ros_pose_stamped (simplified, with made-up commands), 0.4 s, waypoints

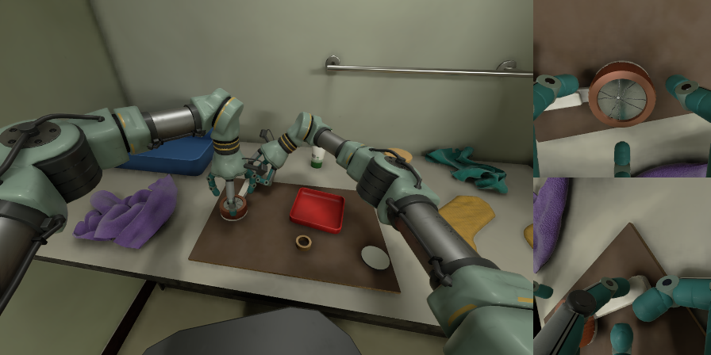R 683 -72 877, 7 74 -67, -7 -67 -74, 9, tips 0 0 147, 16 10 109, -16 9 109. L 565 -15 898, 0 0 -100, -100 8 0, 91, tips 0 54 147, 47 -27 147, -47 -27 147. Base. Camera 113 -18 1297, 78 -16 -60, -20 -98 0
right_pose: {position: {x: 0.6835, y: -0.0723, z: 0.8772}, orientation: {x: -0.913, y: 0.046, z: -0.019, w: 0.405}}
right_gripper: {position: 0.0091}
right_thumb: {thumb_x: 0.0000, thumb_y: -0.0002, thumb_z: 0.1467}
right_index: {index_x: 0.0162, index_y: 0.0096, index_z: 0.1088}
right_middle: {middle_x: -0.0163, middle_y: 0.0092, middle_z: 0.1088}
left_pose: {position: {x: 0.5645, y: -0.0146, z: 0.8978}, orientation: {x: 0.677, y: -0.736, z: 0.000, w: 0.002}}
left_gripper: {position: 0.0912}
left_thumb: {thumb_x: 0.0000, thumb_y: 0.0535, thumb_z: 0.1467}
left_index: {index_x: 0.0465, index_y: -0.0267, index_z: 0.1468}
left_middle: {middle_x: -0.0465, middle_y: -0.0267, middle_z: 0.1468}
base: {forward: 0.0000, left: 0.0000, turn_left: 0.000}

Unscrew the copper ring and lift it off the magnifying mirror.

right_pose: {position: {x: 0.6834, y: -0.0722, z: 0.8569}, orientation: {x: -0.913, y: 0.047, z: -0.019, w: 0.405}}
right_gripper: {position: 0.0092}
right_thumb: {thumb_x: 0.0000, thumb_y: 0.0002, thumb_z: 0.1469}
right_index: {index_x: 0.0163, index_y: 0.0097, index_z: 0.1090}
right_middle: {middle_x: -0.0164, middle_y: 0.0094, middle_z: 0.1092}
left_pose: {position: {x: 0.5643, y: -0.0146, z: 0.8980}, orientation: {x: 0.677, y: -0.736, z: 0.000, w: 0.002}}
left_gripper: {position: 0.0916}
left_thumb: {thumb_x: 0.0000, thumb_y: 0.0538, thumb_z: 0.1467}
left_index: {index_x: 0.0469, index_y: -0.0269, index_z: 0.1468}
left_middle: {middle_x: -0.0469, middle_y: -0.0269, middle_z: 0.1468}
base: {forward: -0.0001, left: -0.0001, turn_left: 0.000}
